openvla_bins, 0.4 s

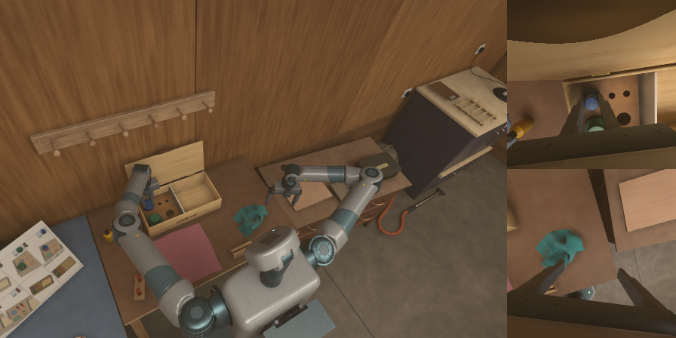R 139 178 1664, -15 62 77, 99 3 16, 128. L -543 174 1649, -14 62 77, 85 -33 42, 32. Base. Camera 1537, 14 -62 -77

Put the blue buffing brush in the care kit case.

128 128 128 128 128 128 255 127 132 132 128 128 128 45 128 128 128
